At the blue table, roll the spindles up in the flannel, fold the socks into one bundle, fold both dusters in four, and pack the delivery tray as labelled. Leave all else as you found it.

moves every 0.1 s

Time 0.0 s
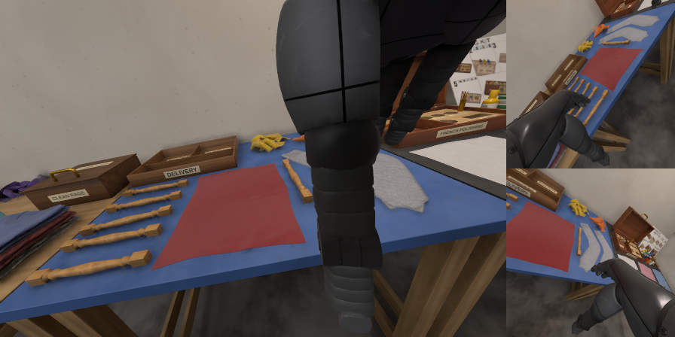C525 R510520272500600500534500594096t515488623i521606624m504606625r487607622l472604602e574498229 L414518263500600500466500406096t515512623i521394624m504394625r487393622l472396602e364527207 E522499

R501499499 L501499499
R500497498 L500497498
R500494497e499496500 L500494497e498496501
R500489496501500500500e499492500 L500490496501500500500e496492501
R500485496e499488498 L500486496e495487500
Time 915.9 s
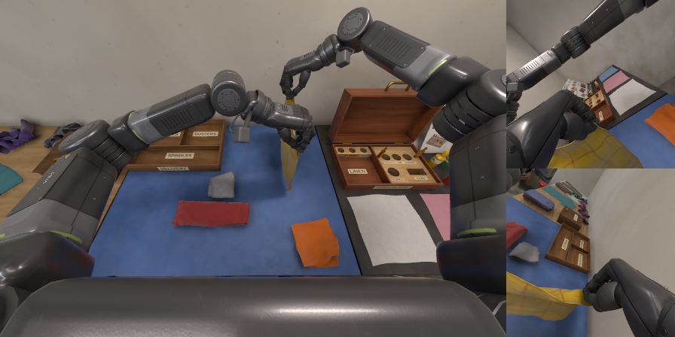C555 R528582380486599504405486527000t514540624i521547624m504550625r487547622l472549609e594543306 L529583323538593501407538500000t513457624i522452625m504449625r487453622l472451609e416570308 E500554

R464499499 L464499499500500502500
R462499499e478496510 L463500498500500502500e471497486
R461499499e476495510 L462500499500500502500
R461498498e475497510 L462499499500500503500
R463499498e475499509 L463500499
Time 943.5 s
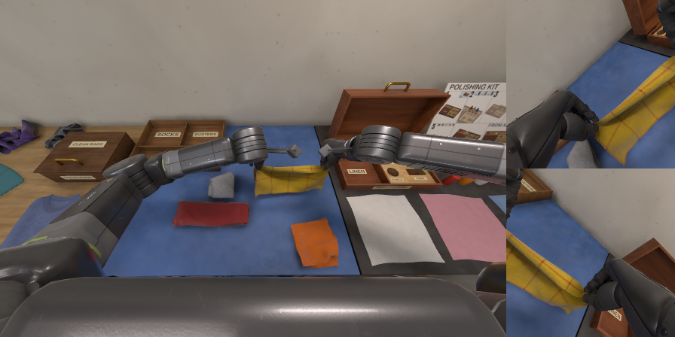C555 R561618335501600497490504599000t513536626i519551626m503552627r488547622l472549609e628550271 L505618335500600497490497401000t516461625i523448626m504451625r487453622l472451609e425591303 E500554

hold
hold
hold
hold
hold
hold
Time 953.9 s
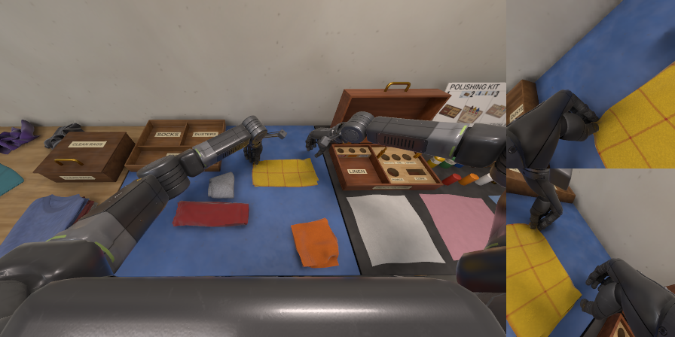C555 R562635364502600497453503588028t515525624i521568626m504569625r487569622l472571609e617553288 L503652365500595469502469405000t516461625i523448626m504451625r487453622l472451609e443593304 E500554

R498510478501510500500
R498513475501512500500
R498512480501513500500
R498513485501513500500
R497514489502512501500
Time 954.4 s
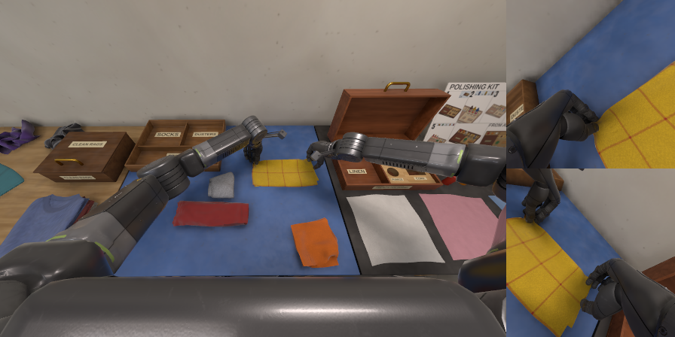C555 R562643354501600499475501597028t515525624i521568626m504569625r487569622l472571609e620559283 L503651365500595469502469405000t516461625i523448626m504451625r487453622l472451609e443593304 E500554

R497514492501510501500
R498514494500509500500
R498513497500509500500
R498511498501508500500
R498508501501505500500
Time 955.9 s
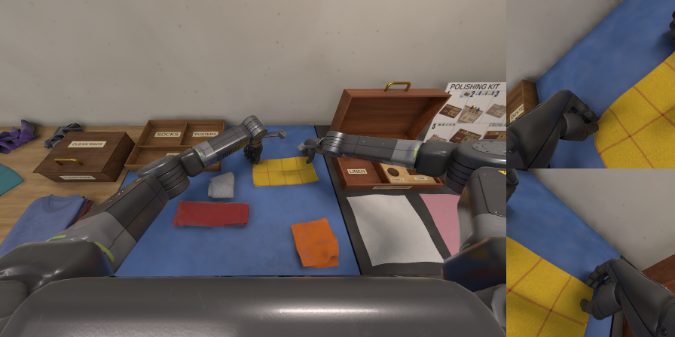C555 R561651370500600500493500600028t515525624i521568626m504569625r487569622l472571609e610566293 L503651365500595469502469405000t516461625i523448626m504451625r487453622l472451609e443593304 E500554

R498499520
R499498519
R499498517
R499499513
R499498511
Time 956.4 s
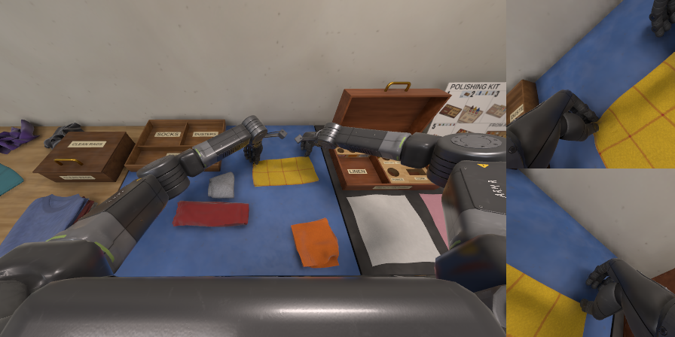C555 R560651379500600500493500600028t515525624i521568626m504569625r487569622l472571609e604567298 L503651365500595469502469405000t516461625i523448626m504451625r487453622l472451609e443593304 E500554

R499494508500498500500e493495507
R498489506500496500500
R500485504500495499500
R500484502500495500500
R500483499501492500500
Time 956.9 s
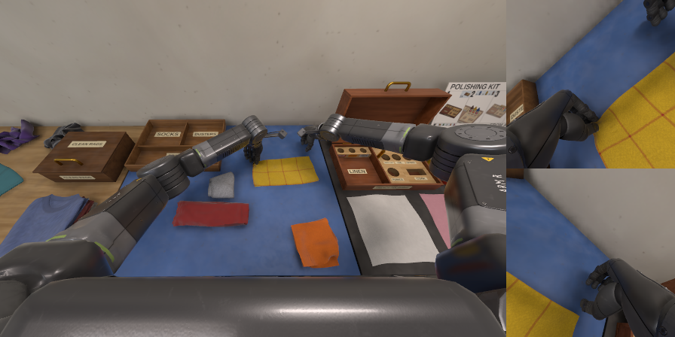C555 R560646382500600499485501599028t515525624i521568626m504569625r487569622l472571609e603563299 L503651365500595469502469405000t516461625i523448626m504451625r487453622l472451609e443593304 E500554

R499485496500489500500
R500485492500487500500
R501486489500487500500
R501487485500487500500
R501486482500487500500
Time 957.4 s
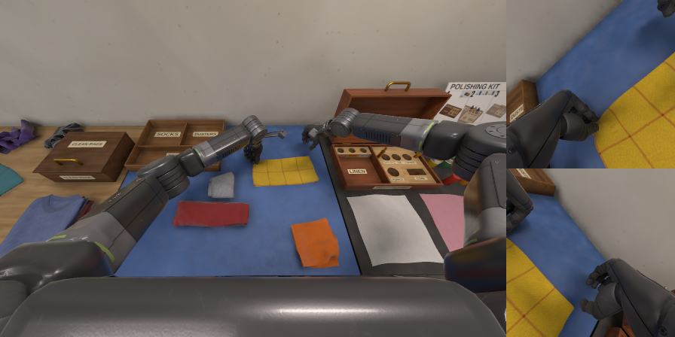C555 R561639378501600500464500593028t515525624i521568626m504569625r487569622l472571609e609559296 L503651365500595469502469405000t516461625i523448626m504451625r487453622l472451609e443593304 E500554

R501486479500487500500e514490488
R502487478500488500500 L499499499
R501491486500493500500
hold
hold
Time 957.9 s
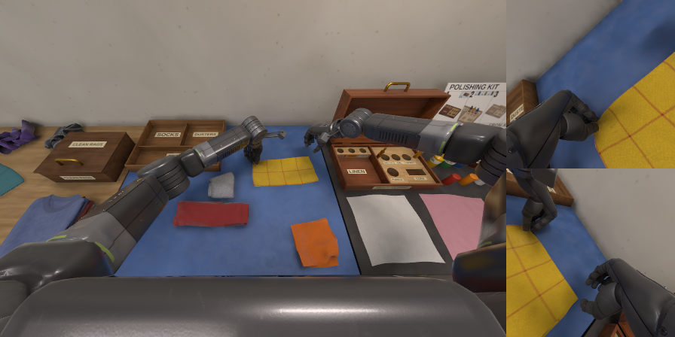C555 R562635371500600500450500587028t515525624i521568626m504569625r487569622l472571609e614556291 L503652365500595469502469405000t516461625i523448626m504451625r487453622l472451609e443593304 E500554

hold
hold
R499499498 L499498499501500500500
L499498500502500500500t501485494i498508497m500499499r500495500l499495501
L499499501503500499500t500501498i499492501m500489501r500488500l499487501
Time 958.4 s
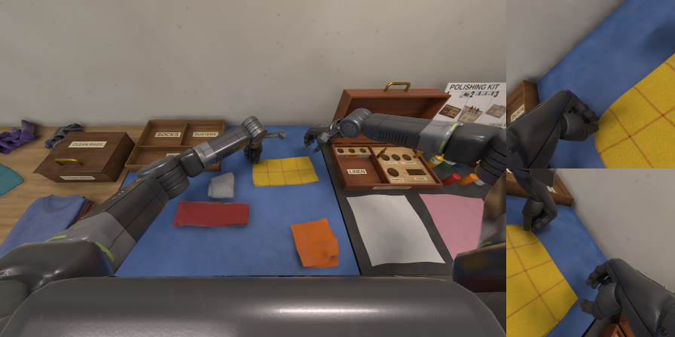C555 R562635371500600500450500587028t515525624i521568626m504569625r487569622l472571609e614556291 L503651365500596471502471404000t515460625i522447626m504449624r487451622l471449610e443593304 E500554

L500499502503500499500t499513499i499485500m500487500r500480500l500480501
L499499502502500500500t500516500i499485500m501483501r500483501l501485500
L499499503502500500500i499485499r500490500l501493499
L499498506504500500500t500506500i499496498m500494500r500496499l501496499
L499498508505500500500t500501500i500500499
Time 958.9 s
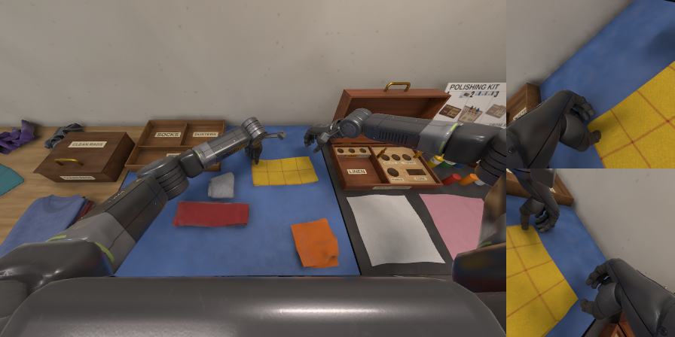C555 R562635371500600500450500587028t515525624i521568626m504569625r487569622l472571609e614556291 L503651368500597476502476403029t515475624i521430625m504432625r487432621l472431609e442593304 E500554

L499498511506501500500
L499499512506501500500
L500498511506501500500
L500497507506501500500
L500495503506505499500
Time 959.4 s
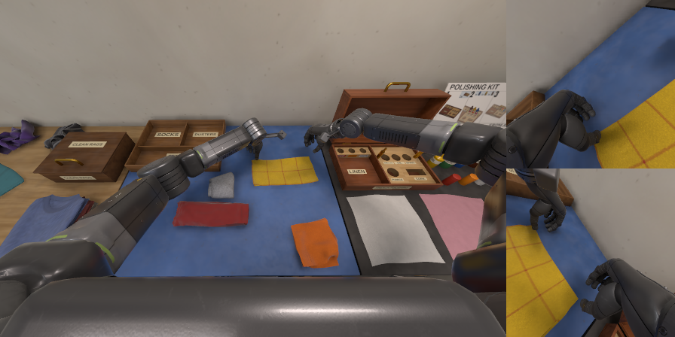C555 R562635371500600500450500587028t515525624i521568626m504569625r487569622l472571609e614556290 L503651374500599487499487401028t515475624i521432625m504432625r487431621l472429609e443593304 E500554

L500492499506509499500e487499501
L501487497506510499500e485497502
L502481497506511499500
R499498499 L503477497506511499500
L504476497506510499500
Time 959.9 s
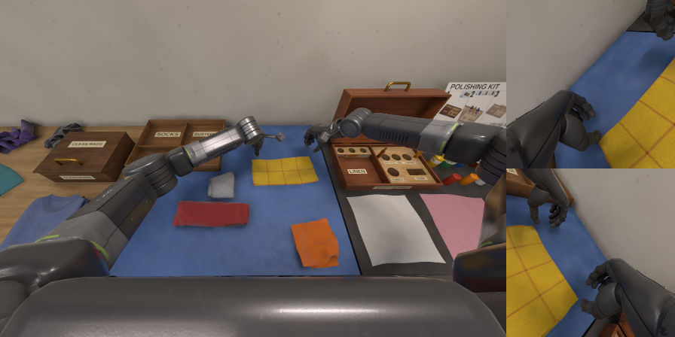C555 R562635371500600500450500587028t515525624i521568626m504569625r487569622l472571609e614556290 L505642374500600498480498402028t515475624i521432625m504432625r487431621l472429609e435591305 E500554

L502484498504506499500
hold
hold
hold
R495499501500493500500t500495500i500505500m500505500r500505500l500505500 L503496485500507500500t500506500i500494500m500494500r500494500l500494500
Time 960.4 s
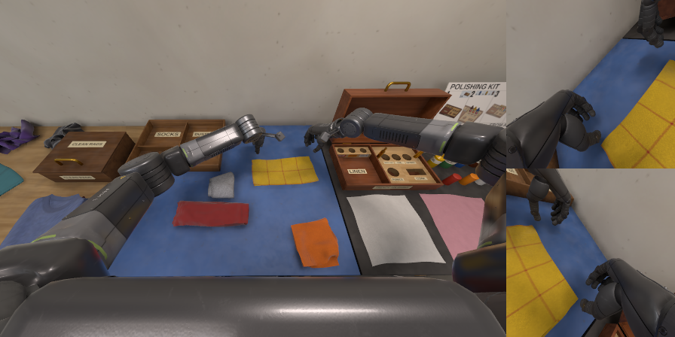C555 R562635371500600500449500586028t515525624i521568626m504569625r487569622l472571609e614556290 L506640373500600500475500403028t515475624i521432625m504432625r487431621l472429609e433590305 E500554

R491499502500487500500t500489500i500511500m500510500r500510500l501509500 L507493472500514501500t500511500i500489500m500489500r500489500l500489500
R489498502500484500500t500486500i500514500m500514500r500511500l501511500 L508492468500516501500t500514500i500486500m500486500r501488501l501489500
R489498501500484500500r500510500 L508493470500516500500r500490500
R488499501500484500500l500504500 L509494471500516500500r500495500l500495500e489497499
R488500501500485500500l499504500 L509495473500516500500i500499500
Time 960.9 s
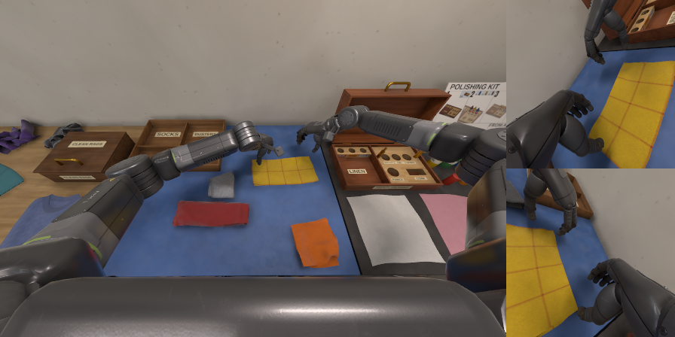C555 R557635372500600500429501570056t515511624i521582626m504583625r487582622l473583609e611560293 L510637359499600501451500413057t515489624i521417625m504417625r487417621l473417609e426591303 E500554

R488499501500485500500l499503500 L510495475500516500500
R488498500500484500500 L510497478499516501500
R487499499500484500500 L511497481500516501500
R487499499500485500500 L511498484500516500500
R486500498500486501500 L512499486500515500500
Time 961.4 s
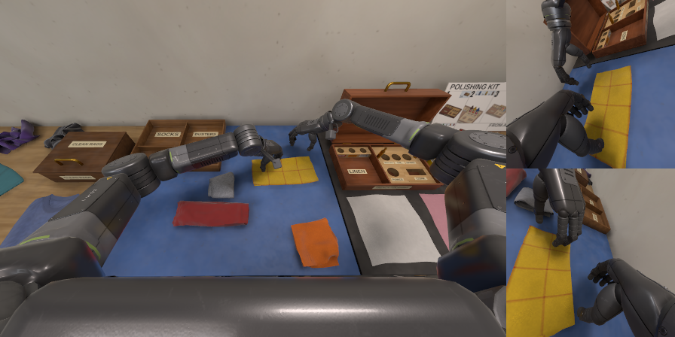C555 R551635373500600499412501547058t515510624i521583626m504583625r487583622l472586609e605565297 L516636348498600501427500431058t515489624i521417625m504417625r487417621l472415609e425589304 E500554

R484500498501487501500e487504509 L513500488501515500500
R483502496501487500500 L514501489501515500500
R481502495500487500500 L515502490501515499500
R481504494500488500500 L515504490501515499500
R481505494500488500500 L516505490501515500500
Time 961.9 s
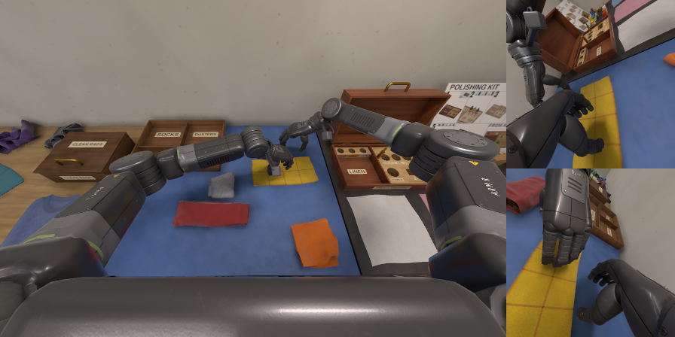C555 R541637371499600500403499523058t515510624i521583626m504583625r487583622l472586609e599568301 L526638342499600504410501457058t515489624i521417625m504417625r487417621l472415609e429589305 E500554

R482505493500487501500 L515505492501515500500
R484506493500487501500 L513505494501514499500
R487507493500488500500 L510506496501514499500
R488507493501489500500 L508507496501514500500
R491509493500491500500 L505508498501511500500
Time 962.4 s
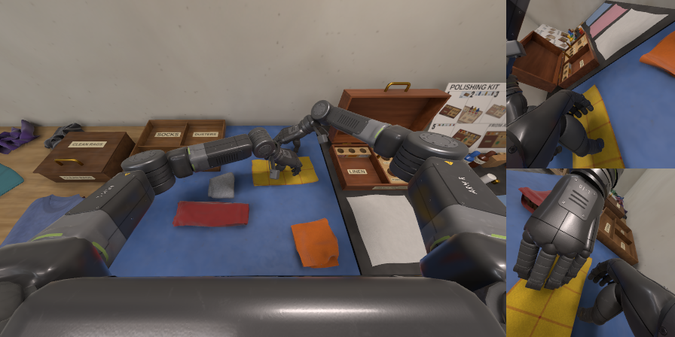C555 R534641368498600500400498502058t515510624i521583626m504583625r487583622l472586609e592572304 L532641340500600505402501480058t515489624i521417625m504417625r487417621l472415609e435589306 E500554

R494510494500494500500 L504510499500506500500
R495512495500496500500 L503513500500504500500
R495514494500496500500 L503514501500504500500
R497516494500496500500e492506502 L502516503500504500500
R498514495500497500500 L501515503500503499500
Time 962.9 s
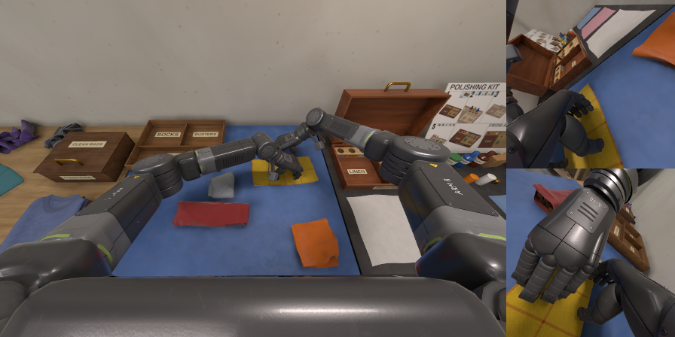C555 R532649365498600499400498492058t515510624i521583626m504583625r487583622l472586609e588576305 L534649341501600505400501490058t515489624i521417625m504417625r487417621l472415609e440591305 E500554

R498509497 L499509502
hold
hold
hold
R500499499 L499500499
R500500499 L499501499
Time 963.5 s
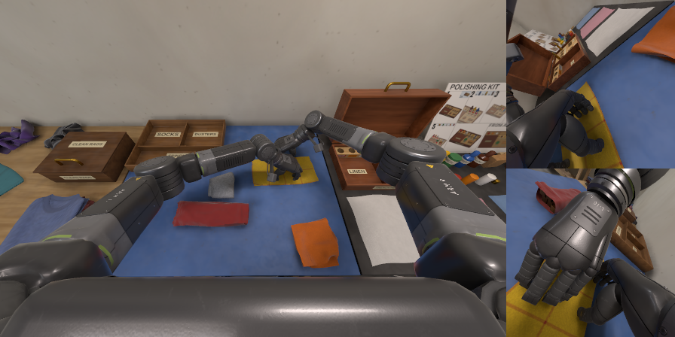C555 R532651365498600499400498491058t515510624i521583626m504583625r487583622l472586609e587577305 L534651342501600505400502491058t515489624i521417625m504417625r487417621l472415609e441593304 E500554

R499502499 L499502499
R499502499 L499502499
R499502499 L499502499
R499502499 L500501499
R499502499 L500502499
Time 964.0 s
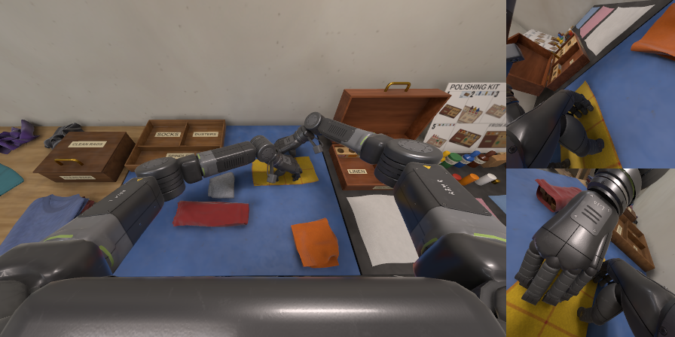C555 R532653365498600499400498492058t515510624i521583626m504583625r487583622l472586609e586578305 L534653342501600505400502491058t515490624i521418625m504417625r487417621l472415609e441593304 E500554

R499502498
Lt500499500
R499503499500499500500 L499502500i500499500
Rt501501500
Lt501498500
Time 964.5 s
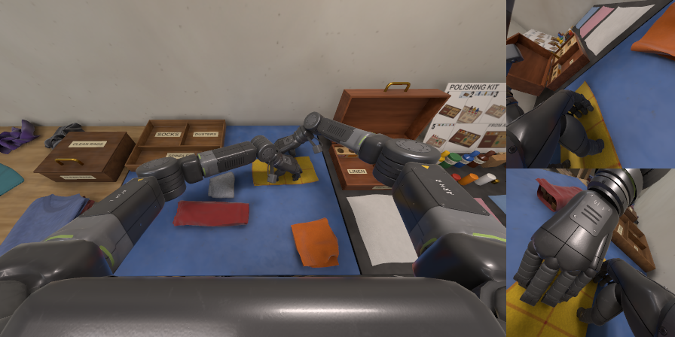C555 R532653365499600499400499491058t515509624i521583626m504583625r487583622l472586609e585578306 L534653342501600505400502491058t515490624i521418625m504417625r487417621l472415609e442593304 E500554

Rt500502500
hold
Rm499500500 Li500498500
Rt500503500 Lt500497500
R500502498t500506500i500496500m500495500r500495500l500495500 Lt500494500i500505500m500505500r500505500l500504500
hold
Ri500496500m500495500r500495500l500495500 Lr500505500l500504500
Ri500495500m500495500r500495500l500495500 Lt500495500i500505500m500504500r500505500l500503500
Rt500505500i500495500m500495500r500494500l500495500 Li500505500m500504500r500505500l500504500
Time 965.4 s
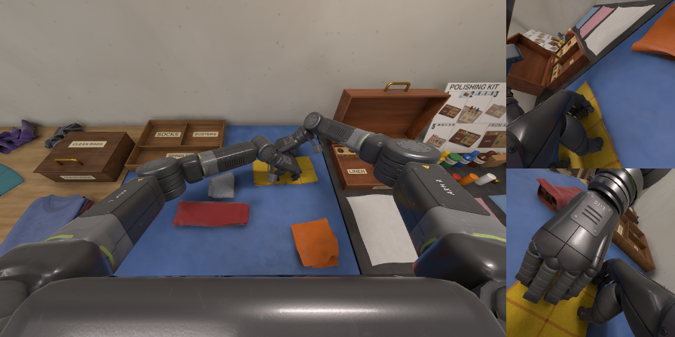C555 R532653365499600499400499491052t515511624i521578626m504578625r487577622l472579609e585578306 L534653342502600505400502491050t514487624i521421625m504422625r487423621l473420610e442593304 E500554

Rt500505500i500494500m500495500r500494500l500495500 Lt501495500i500505500m500504500r500505500
Rt500505500i500494500m500495500r500494499l500495500 L498503499i500505500m500504500r500505500l500504500
Rt500506500i500493500m500495500r500494499l500495500 Lt501495500i500505500m500504500r500505500l500504500
Ri500493500m500495500r500494500l500495500 L497502499500501501500i500505500m500504500r500505500
Rt500506500i500493499m500495500l500495500 Lt501495500i500506500m500504500r500505500l500504500
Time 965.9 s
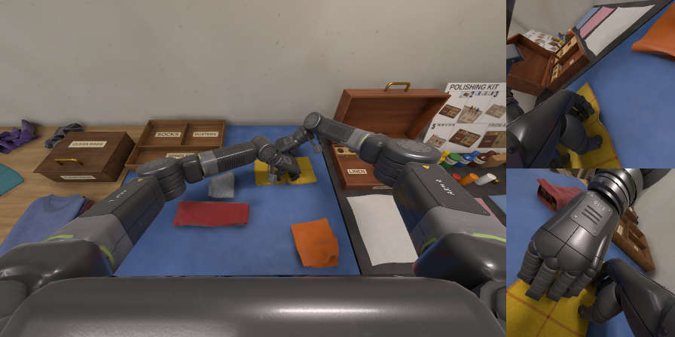C555 R532653365499600500400499491042t515514624i521571626m504571625r487569621l472572609e585578306 L534653342502600505400502491042t514483624i521426626m504428625r487430622l472425610e442593304 E500554

Rt500506500i500493499m500495500r500496500l500495500 L498503499t500495500i500506500m500504500r500505500l500504500
Rt500506500i500493500m500495500r500495500l500495500 Lt500495500i500506499m500504500r500505500l500504500
Rt500507500m500495500r500495500l501495500 Lt500495500i500507499m500504500r500505500l500505500
Rt500507500i500495500m500495500r500495500l501495500 Lt500495500i500506500m500504500r500505500l500505500
Rt500507500i500493500m500495500r500495500l500495500 Lt501495500m500504500r500505500l500505500
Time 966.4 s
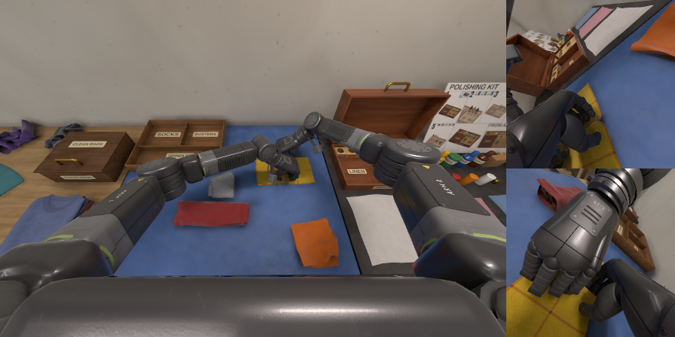C555 R532653365499600500400499491029t515518625i521562626m504563625r487562622l472564609e585578306 L534653342501600505400502492030t514478624i521433625m504434625r487438622l472431610e442593304 E500554

Rt500507500i500493500m500495500r500495500l500495500 Lt501495500i500504500m500504500r500505500l500506500
Rt500508500i500494500m500495500r500495500l500495500 Lt501495500i500506500m500504501r500505500l500506500
Rt500508500i500492499m500495500r500494500l500495500 L497503500t500495500i500506500m500504501r500505500l500506500
R499502499t500509500i500493499m500494500r500494500l500495500 Lt500494500i500506500m500505500r500506500l500506500
Rt500510499i500493498m500494499r500494500l500495500 Lt500494500i500507500m500506500r500506500l500506500
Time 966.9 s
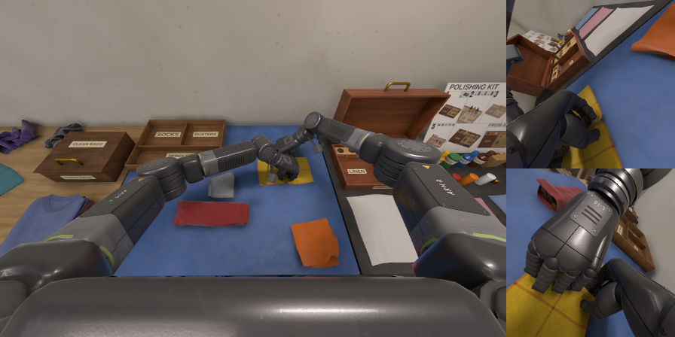C555 R532653365499600499400499491014t515525625i521552626m504554626r487553622l472556609e585578306 L534653342502600505400502492016t515471625i521439626m504441626r487445622l472441610e442593304 E500554

Rt500505499i500494498m500494499r500494500l500495500 L497503499t500494500i500507500m500506500r500506500l500506500
Rm500495500l500495500 Lt501494500i500508499m500506500r500506499l501506500
Rt500506499i500499500m500501500 L497503499t501493500i500509499m500506500l501506499
Rt501514497i499496498m500500499 Lt501492499i500508498m500507499
R499502498t502522495i499492497m500498498 Lt501497499i500508498m500507499
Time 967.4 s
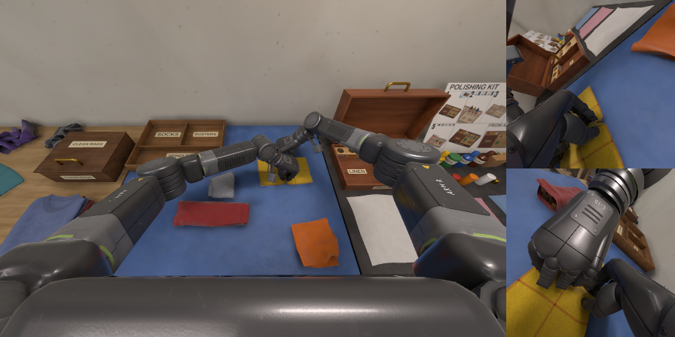C555 R532653365498600499400498491006t515529625i521550625m504550625r487547622l472549609e585578306 L535652342501600505400502492005t514467626i521447627m504448627r487452622l473450609e442593304 E500554

Rt502524492i499489495m500495498 L497503498t501489497m500504498l500501500
Ri499488495 Lt502481494i499508497m501505497
Rt502521493i498487495m501495498 Lt503473491i499511495m501506496
Lt503473490m501507496
hold
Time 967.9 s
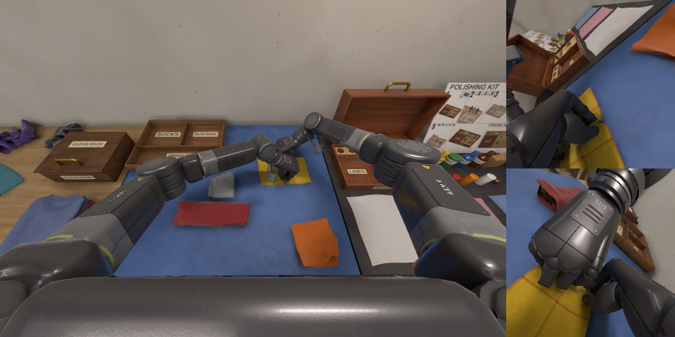C555 R532653365498600499400498491001t515534624i520550626m504550625r487547622l472549609e585578305 L534652342501600505400502492002t515466625i522450625m504450626r487452621l473451609e442593304 E500554

Rt502521492i500486494m500494497 Li498512495
R500503499
hold
R500502498t501522492m501493497
Ri493489495
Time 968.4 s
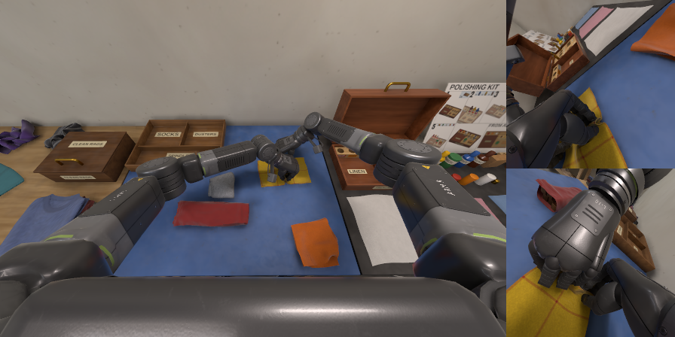C555 R532653365498600499400498491000t517534624i527548625m504550626r487547622l472549609e586578305 L534652342501600505400502492001t514465625i521449626m504450626r487452621l473451609e442593304 E500554

R500503499 L498503499
Ri494488495
Ri497486494
R500502499
R500502499t501522492
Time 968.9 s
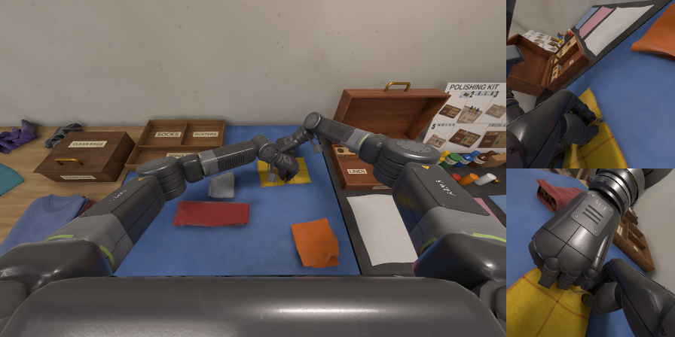C555 R531653365498600499400498491000t517534624i527549625m504549626r487547622l472549609e585578305 L534652342501600505400502492001t514465625i521449626m504450626r487452621l473451609e442593304 E500554

Ri494488495
hold
hold
R500503499i494488495
hold
hold
hold
R500502499
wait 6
L498502498
hold
hold
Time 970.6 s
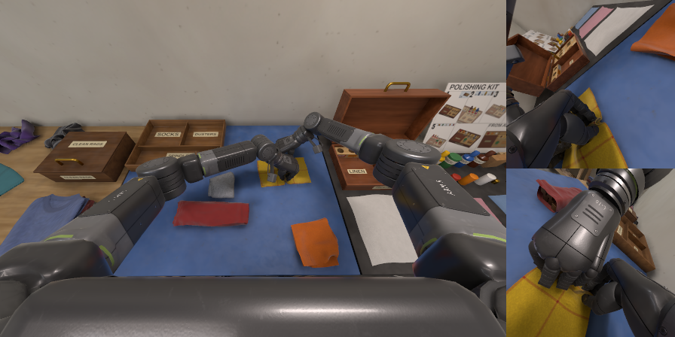C555 R531653365498600499400498491000t516534624i524549625m504549626r487547622l472549609e585578305 L534652342501600505400502492001t514465625i521449626m504450626r487452621l473451609e442593304 E500554

R500498499 L498498499
R500493499 L498493499
R500489499 L499489499
R500486499 L499486498t503475491
R500486499 L499486498
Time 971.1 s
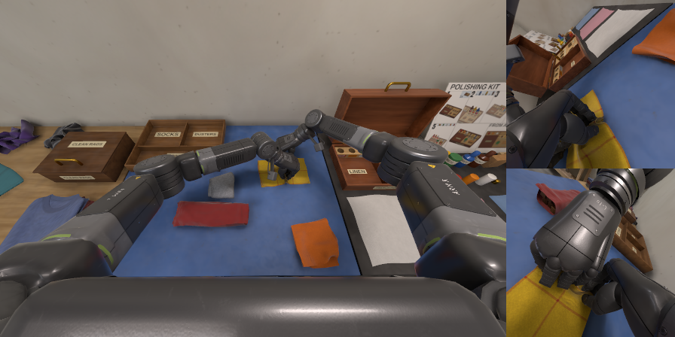C555 R532649364498600499400498491000t516534624i524548625m504549626r487547622l472549609e587577305 L534649342501600505400501492001t514465625i521448626m504450626r487452621l473451609e440591305 E500554

R499486499 L499487499
R499487499 L499487499
R499487499 L499487499
R499487499 L499488499
R499487499 L499488499
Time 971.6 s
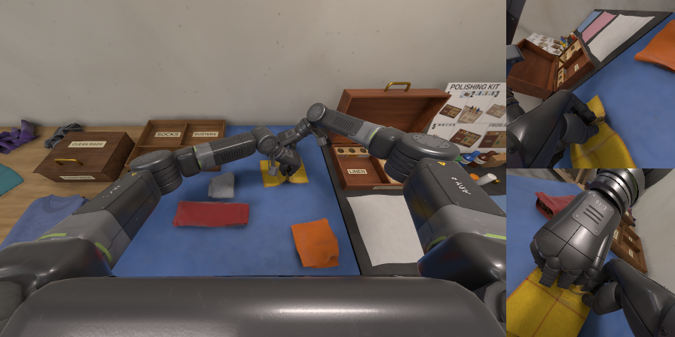C555 R532643364498600499400498491000t515534624i524548625m504549626r487547622l472549609e590573305 L534642342501600505400501492001t515464625i521448626m504449626r487452621l473451609e439589306 E500554

L499492499
R499496499
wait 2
R499499499
hold
R499501499 L499502499
R499503499 L499506499
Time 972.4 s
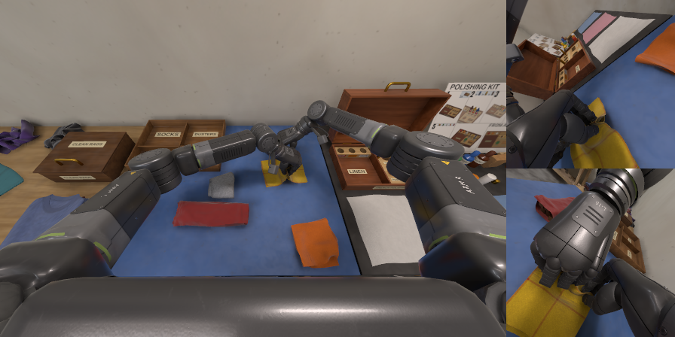C555 R532641364498600499400498491000t515535624i524548625m504549626r487547622l472549609e590573305 L534641342501600505400501492001t515464625i521448626m504449626r487452621l473451609e439588306 E500554

R499505499 L499508499
R499505499 L499507499
R499504499 L499507498
R499504499 L499508498
R499504499 L499508499
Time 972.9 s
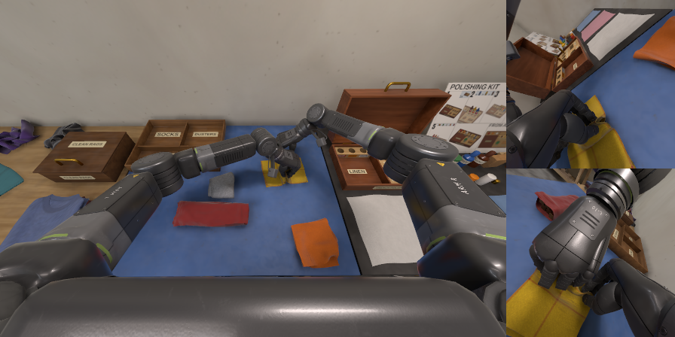C555 R531644364498600499400498491000t514535624i524548625m504549626r487547622l472549609e589575305 L534645342501600505400501492001t515464625i521448626m504449626r487452621l473451609e440591305 E500554

R500504499 L499507499
L499504499
hold
hold
Lt503476491i499514495
R499499499 Lt502485495i499505498m500500499r500493501l498493501
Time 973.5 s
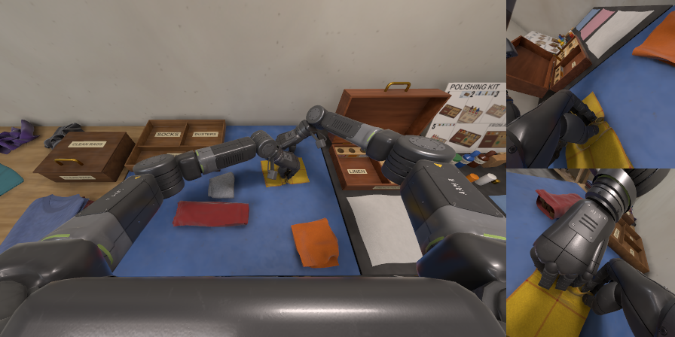C555 R532646364498600499400498491000t514535624i524548625m504549626r487547622l472549609e589575305 L534648342501600505400501492001t515464625i522448626m504449626r487452621l473451609e440592305 E500554

Lt501504499i500489501m500491499r499483501l497482502
Lt500517500i500477500m500479501r500473501l499476501
Lt500520499i500474499m501477499r501481500l502477499
Li500482497r502490499
Lt500506499i499492498r501494499
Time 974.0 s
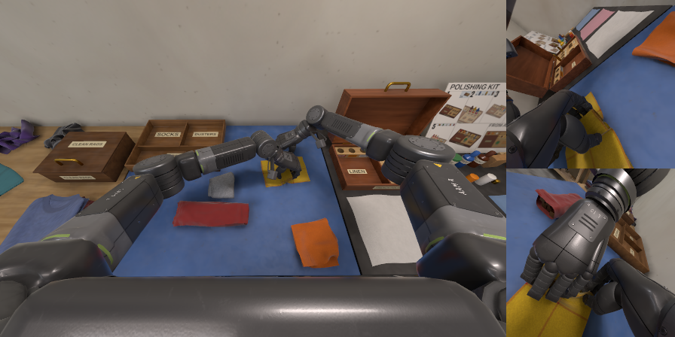C555 R532646364498600499400498491000t514535624i524547625m504549626r487547622l472549609e589575305 L534648342501600505400501492042t515482624i521425626m504426625r487427622l472423610e440592305 E500554

Lm500498500
hold
Li500501500r500499500
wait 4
L499499499
hold
hold
L499500499
L499501499
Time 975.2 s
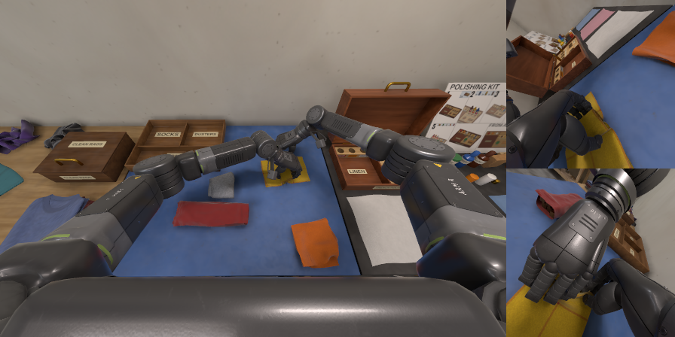C555 R532646364498600499400498491000t514535624i524547625m504549626r487547622l472549609e589575305 L534648342501600505400501492044t515483624i521424625m504424625r488423622l473421609e440592305 E500554

L499501499
L499501499
L499502499
L499503499
L498503499
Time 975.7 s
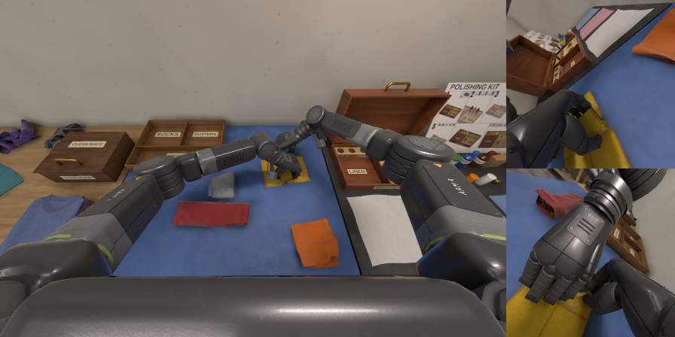C555 R532646364498600499400498491000t514535624i524547625m504549626r487547622l472549609e589575305 L534650342501600505400501492044t515483624i521424625m504424625r488423622l473421609e441592304 E500554

L498503500
hold
L500499499
hold
hold
